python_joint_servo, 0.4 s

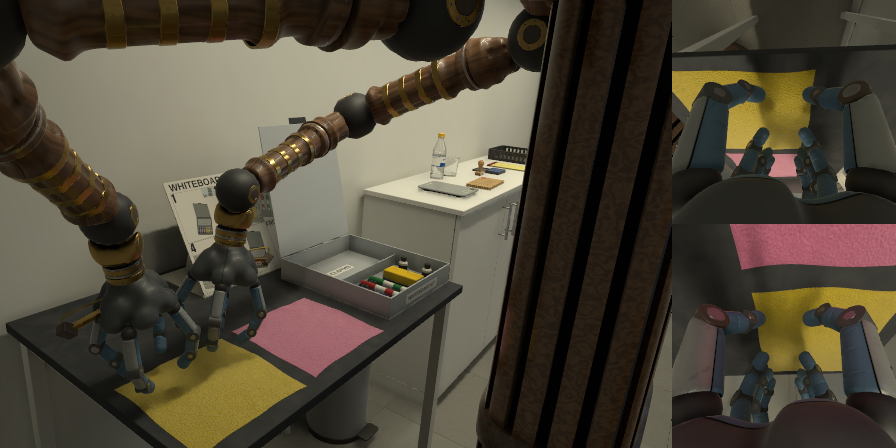R joints 4 67 -108 95 63 -64 -34, 480 227 56, 1 20 -98, -68 72 14, 78, tips 0 -49 179, 49 0 179, 0 48 179, -49 0 179. L joints 70 88 -133 115 77 -44 -91, 483 363 52, -1 -21 -98, 73 67 -15, 78, tips 0 49 179, 49 0 179, 0 -48 179, -48 0 179. Torso joints 480. Base. Camera -204 799 560, 56 -78 -30, -80 -60 6
right.servo_j([0.069, 1.176, -1.880, 1.657, 1.094, -1.120, -0.592])
right.gripper.move(0.078)
right.move_thumb(0.000, -0.049, 0.179)
right.move_index(0.049, 0.000, 0.179)
right.move_middle(0.000, 0.048, 0.179)
right.move_ring(-0.049, 0.000, 0.179)
left.servo_j([1.229, 1.534, -2.317, 2.002, 1.345, -0.772, -1.588])
left.gripper.move(0.078)
left.move_thumb(0.000, 0.049, 0.179)
left.move_index(0.049, 0.000, 0.179)
left.move_middle(0.000, -0.048, 0.179)
left.move_ring(-0.048, 0.000, 0.179)
torso.move(0.480)
base.move(0.000, 0.000, 0.000)

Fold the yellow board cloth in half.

right.servo_j([0.075, 1.176, -1.882, 1.661, 1.093, -1.120, -0.593])
right.move_index(0.049, 0.000, 0.178)
left.servo_j([1.228, 1.532, -2.317, 2.004, 1.341, -0.773, -1.582])
left.move_middle(0.000, -0.049, 0.179)
